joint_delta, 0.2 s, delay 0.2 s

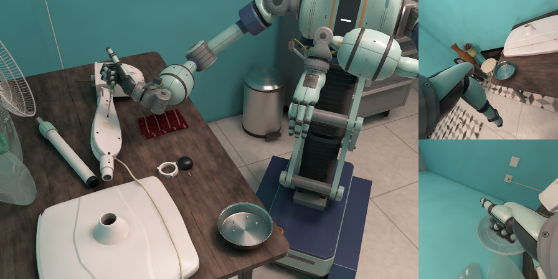R joints 21 48 -15 80 117 86 5, 534 -679 276, 67 -64 37, -73 -67 15, 0, tips 68 94 80, 22 39 60, 5 38 58, -12 34 51. L joints 92 14 -81 107 56 -99 87, 516 -41 253, 0 0 -100, -100 0 0, 96, tips 15 12 123, 21 -106 124, 4 -106 125, -13 -107 122. Torso joints 346. Camera 1496 97 982, -71 -29 -64, -38 93 0

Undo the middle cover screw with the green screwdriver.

R346624507603535324623500t496502500i500505497m500506495r499505495 L500498500497500501498500
